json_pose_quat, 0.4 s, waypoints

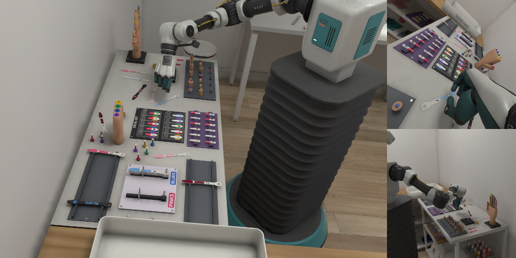R 412 -393 52, 0 -1 -100, 67 74 -1, 4, tips 18 33 106, 18 61 108, 6 43 74, -10 40 66, -22 39 60. Base. Camera 1171 579 854, -54 -57 -63, -78 62 11
{"arm": {"position": [0.412, -0.393, 0.052], "rotation": [0.001, -0.361, -0.932, 0.004], "gripper": 0.004, "thumb": [0.018, 0.033, 0.106], "index": [0.018, 0.061, 0.108], "middle": [0.006, 0.043, 0.074], "ring": [-0.010, 0.040, 0.066], "little": [-0.022, 0.039, 0.060]}, "base": [0.000, 0.000, 0.000]}

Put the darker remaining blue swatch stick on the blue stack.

{"arm": {"position": [0.413, -0.390, 0.039], "rotation": [0.001, -0.084, -0.996, 0.001], "index": [0.018, 0.060, 0.107], "middle": [0.006, 0.044, 0.073], "little": [-0.021, 0.039, 0.060]}}
